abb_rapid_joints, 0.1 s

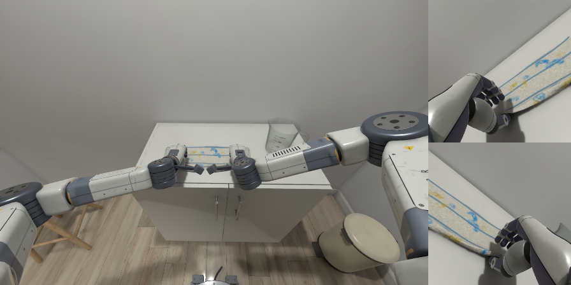R joints 92 30 -120 117 -164 77 -67, 562 -80 75, 37 -1 -93, 93 -1 37, 28, tips 15 25 124, 21 68 125, 4 68 125, -12 67 121, -28 70 109. L joints 57 45 -80 120 5 -75 81, 563 131 74, 37 0 -93, -93 1 -37, 27, tips 15 -26 124, 21 -69 126, 4 -67 125, -13 -66 121, -28 -70 109. Torso joints 613. Base. Head 0 43. Camera 133 0 580, 73 0 -68, 0 -100 0
T_ROB_R: MoveAbsJ [91.8,29.6,-119.9,117.3,-164.0,77.4,-66.8], vmax, fine, tool0;
T_ROB_R: g_MoveTo 27.7;
T_ROB_R: Set_thumb [15.3,25.4,124.2];
T_ROB_R: Set_index [20.8,68.4,125.2];
T_ROB_R: Set_middle [3.8,67.7,125.0];
T_ROB_R: Set_ring [-12.5,67.4,121.5];
T_ROB_R: Set_little [-28.0,69.7,109.3];
T_ROB_L: MoveAbsJ [57.0,44.6,-79.9,120.3,5.5,-75.4,81.2], vmax, fine, tool0;
T_ROB_L: g_MoveTo 27.2;
T_ROB_L: Set_thumb [15.0,-25.8,124.5];
T_ROB_L: Set_index [20.8,-68.5,125.7];
T_ROB_L: Set_middle [3.9,-67.4,125.3];
T_ROB_L: Set_ring [-12.5,-66.5,121.3];
T_ROB_L: Set_little [-27.9,-69.8,109.3];
Set_torso [612.7];
Set_base [0.0,0.0,0.0];
Set_head [0.0,43.0];

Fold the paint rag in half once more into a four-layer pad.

T_ROB_R: MoveAbsJ [93.2,30.5,-119.2,119.0,-161.3,77.5,-67.9], vmax, fine, tool0;
T_ROB_R: g_MoveTo 26.5;
T_ROB_R: Set_thumb [15.4,26.1,125.0];
T_ROB_R: Set_index [21.0,67.4,125.4];
T_ROB_R: Set_middle [3.8,67.9,125.0];
T_ROB_R: Set_ring [-12.4,67.5,121.4];
T_ROB_R: Set_little [-27.9,69.7,109.3];
T_ROB_L: MoveAbsJ [58.0,44.9,-79.3,121.1,8.5,-76.0,79.9], vmax, fine, tool0;
T_ROB_L: g_MoveTo 37.5;
T_ROB_L: Set_thumb [15.0,-16.8,124.5];
T_ROB_L: Set_index [20.8,-76.5,125.7];
T_ROB_L: Set_middle [3.9,-76.4,125.3];
T_ROB_L: Set_ring [-12.5,-76.5,121.3];
T_ROB_L: Set_little [-27.9,-78.8,109.3];
